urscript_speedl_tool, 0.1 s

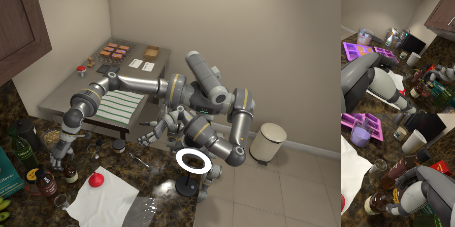R -357 830 534, 1 100 0, -48 1 -88, 41, tips 13 14 105, 18 68 105, 3 69 105, -10 68 103, -23 69 92. L -59 729 646, -95 30 -3, -3 3 100, 81, tips 13 11 103, 18 -89 104, 3 -89 106, -11 -90 102, -24 -88 86. Camera 969, 7 68 73, 100 -10 0

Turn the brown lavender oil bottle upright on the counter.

speedl(in_tool([0.004, 0.005, 0.079, 0.00, 0.00, 0.00]), a=5) # right
rq_move(142) # right
set_thumb([0.000, 0.000, 0.000]) # right
set_index([0.000, -0.027, 0.000]) # right
set_middle([0.000, -0.025, 0.000]) # right
set_ring([0.000, -0.016, 0.000]) # right
set_little([0.000, -0.015, 0.000]) # right
speedl(in_tool([0.000, 0.000, 0.000, 0.00, 0.00, 0.00]), a=5) # left
rq_move(0) # left
set_thumb([0.000, 0.000, 0.000]) # left
set_index([0.000, 0.000, 0.000]) # left
set_middle([0.000, 0.000, 0.000]) # left
set_ring([0.000, 0.000, 0.000]) # left
set_little([0.000, 0.000, 0.000]) # left
